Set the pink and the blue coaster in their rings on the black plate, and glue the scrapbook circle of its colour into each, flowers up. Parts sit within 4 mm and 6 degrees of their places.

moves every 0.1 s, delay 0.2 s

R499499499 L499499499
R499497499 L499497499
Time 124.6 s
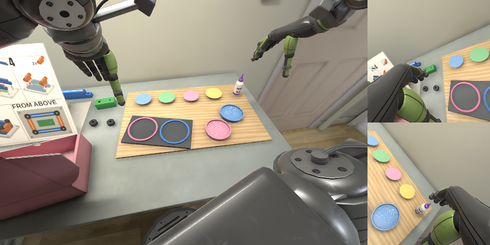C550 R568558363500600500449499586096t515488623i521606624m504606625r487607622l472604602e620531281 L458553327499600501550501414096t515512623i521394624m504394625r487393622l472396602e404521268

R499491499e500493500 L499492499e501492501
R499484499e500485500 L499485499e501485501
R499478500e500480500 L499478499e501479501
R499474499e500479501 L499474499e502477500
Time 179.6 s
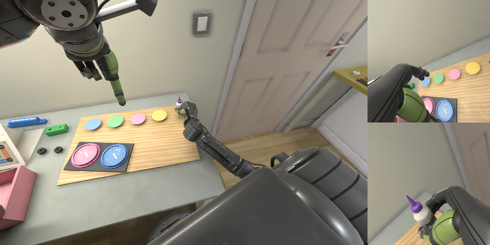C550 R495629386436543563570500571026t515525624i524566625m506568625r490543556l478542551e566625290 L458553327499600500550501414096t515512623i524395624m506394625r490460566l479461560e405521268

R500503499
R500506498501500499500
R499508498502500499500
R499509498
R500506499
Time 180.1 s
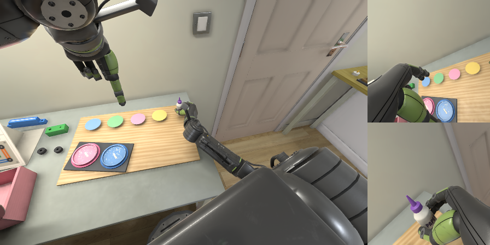C550 R495631386436543564570499571026t515525624i524566625m506568625r490543556l478542551e566626289 L458553327499600500550501414096t515512623i524395624m506394625r490460566l479461560e405521268

R500503499
R500501499
R500500499
hold
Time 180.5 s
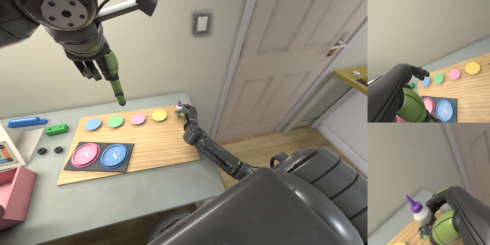C550 R495634386436542564570498571026t515525624i524566625m506568625r490543556l478542551e566626288 L458553327499600500550501414096t515512623i524395624m506394625r490460566l479461560e405521268

hold
Rt500508499i499496499m500496499
Rt500503500i500499500m500499500
Rt500499500i500501500m500501500
Rt500497500i500503500m500503500
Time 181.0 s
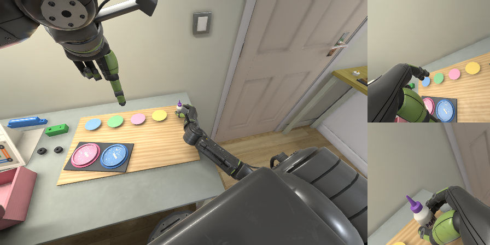C550 R495635386436542564570498571027t515525624i524566625m506568625r490543556l478542551e566626288 L458553327499600500550501414096t515512623i524395624m506394625r490460566l479461560e405521268

Rt500495500i500505500m500505500
Rt500484500i500517500m500516500r500498504l501498503
Rt500487500m500513500r500499503l500499503
Ri500511500r500498507l501498505
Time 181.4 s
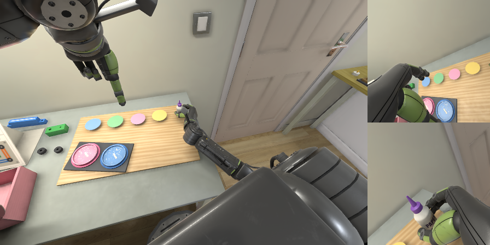C550 R495635386436542564570498571035t515521625i524570625m506572625r490543556l478542551e566626288 L458553327499600500550501414096t515512623i524395624m506394625r490460566l479461560e405521268

Rr500499504l500499503
Rm500501500l500500502
Rr500500502l500500502
Rr500500502
